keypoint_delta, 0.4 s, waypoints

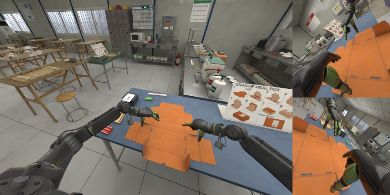R 279 542 351, -18 96 20, -63 -27 73, 71, tips 15 -12 123, 15 105 124, 6 43 75, -10 40 66, -21 39 59. L 26 540 426, 27 96 5, -94 27 -22, 96, tips 15 12 123, 21 -106 124, 4 -106 125, -13 -107 122, -28 -104 102. Base. Camera 626, 0 61 79, 100 0 0

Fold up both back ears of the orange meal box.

R566523551467498536459472501t500500500i501500501m500500500r500500501l501500500 L476523581545505511537467470t500500500i500500500m500500500r500500500 B500500500
